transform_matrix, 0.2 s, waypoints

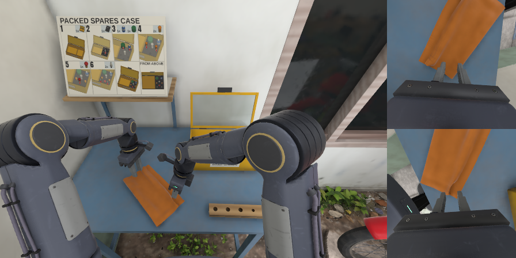R 381 70 79, -9 23 -97, 95 -28 -16, 28. L 473 249 82, -19 -4 -98, -94 28 17, 29. Base. Head 0 41. Camera 57 1 697, 75 0 -66, 0 -100 0
right matrix: 0.311 0.946 -0.092 0.381 0.930 -0.283 0.235 0.070 0.196 -0.159 -0.968 0.079; gripper: 0.028
left matrix: -0.269 -0.944 -0.189 0.473 -0.958 0.282 -0.043 0.249 0.094 0.170 -0.981 0.082; gripper: 0.029
base: 0.000 0.000 0.000
head: 0.001 0.722

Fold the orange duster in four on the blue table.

right matrix: 0.173 0.980 -0.100 0.380 0.964 -0.148 0.221 0.069 0.201 -0.134 -0.970 0.080
left matrix: -0.136 -0.980 -0.148 0.449 -0.987 0.147 -0.068 0.254 0.088 0.137 -0.987 0.085
